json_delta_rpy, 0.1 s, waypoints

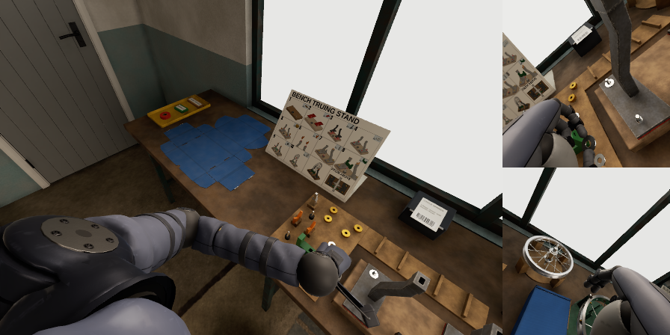R 305 -521 325, 19 -8 -98, 89 -41 21, 85, tips 15 -3 124, 23 97 125, 6 97 125, -10 40 66, -22 39 59. L 403 -11 92, 0 0 -100, -97 23 0, 9, tips 17 -29 108, 18 -62 108, 6 -44 64, -10 -42 58, -21 -40 53. Base. Head 34 45. Camera 117 45 708, 58 39 -71, 56 -83 0

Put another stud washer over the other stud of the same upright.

{"right": {"position": {"x": 0.2, "y": 0.3, "z": -0.1}, "grip": 0.89, "index": {"index_x": 0.0, "index_y": 0.2, "index_z": 0.0}, "middle": {"middle_x": 0.0, "middle_y": 0.2, "middle_z": 0.0}, "ring": {"ring_x": 0.0, "ring_y": 0.0, "ring_z": -0.4}, "little": {"little_x": -0.2, "little_y": 1.0, "little_z": -1.3}}, "left": {"position": {"x": -3.5, "y": -32.5, "z": 3.1}, "rotation": {"roll": 0.7, "pitch": -0.2, "yaw": 20.1}, "grip": 0.00, "thumb": {"thumb_x": 0.0, "thumb_y": -4.4, "thumb_z": -2.7}, "index": {"index_x": 1.0, "index_y": 6.2, "index_z": -2.9}, "middle": {"middle_x": 0.0, "middle_y": 0.0, "middle_z": -0.1}, "ring": {"ring_x": -0.1, "ring_y": 0.2, "ring_z": 0.2}, "little": {"little_x": 0.4, "little_y": 0.5, "little_z": 0.6}}, "base": {"forward": -0.1, "left": 0.0, "turn_left": 0.1}}
